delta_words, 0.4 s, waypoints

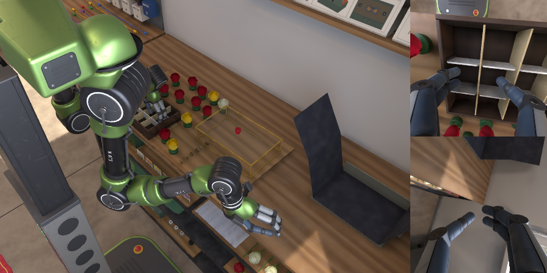R 155 917 546, 76 61 -21, 59 -79 -15, 13, tips 0 -15 146, 12 14 146, -12 14 147. L -249 1110 1245, 7 100 -7, -67 10 74, 65, tips 0 41 146, 12 -41 147, -12 -41 147. Base. Camera 1164, -2 71 70, 100 3 0

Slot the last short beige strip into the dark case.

R away 1 close 1t500500500i500500500m500500500 L right 20 up 29 near 3 cw 2 open 4t500504500i500500500m500499500 B500500500
